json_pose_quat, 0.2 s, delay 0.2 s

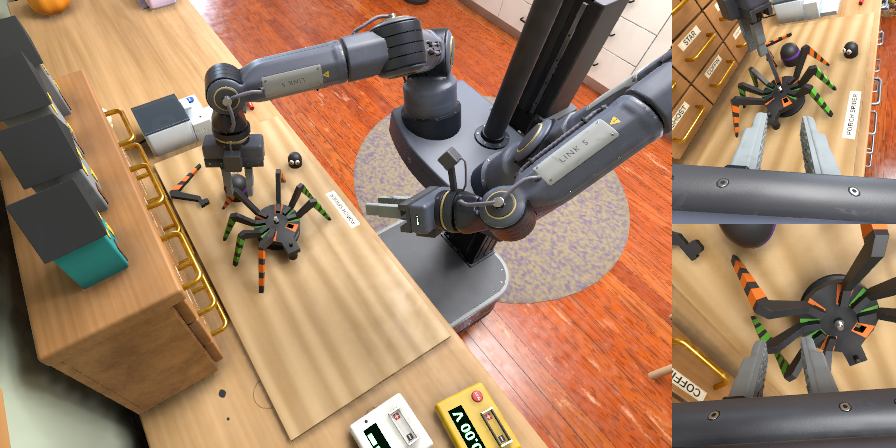R 638 -90 139, 14 14 -98, -89 46 -5, 30. L 458 145 221, 44 -77 -47, -88 -26 -40, 30. Base. Camera 769 497 821, -31 -49 -82, -85 53 0
{"right": {"position": [0.638, -0.090, 0.139], "rotation": [0.096, -0.518, 0.850, 0.026], "gripper": 0.030}, "left": {"position": [0.458, 0.145, 0.221], "rotation": [0.150, 0.620, -0.590, 0.495], "gripper": 0.030}, "base": [0.000, 0.000, 0.000]}

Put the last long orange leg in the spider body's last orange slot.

{"right": {"position": [0.626, -0.127, 0.150], "rotation": [0.136, -0.698, 0.703, 0.032]}, "left": {"position": [0.443, 0.093, 0.234], "rotation": [0.172, 0.448, -0.740, 0.471]}}
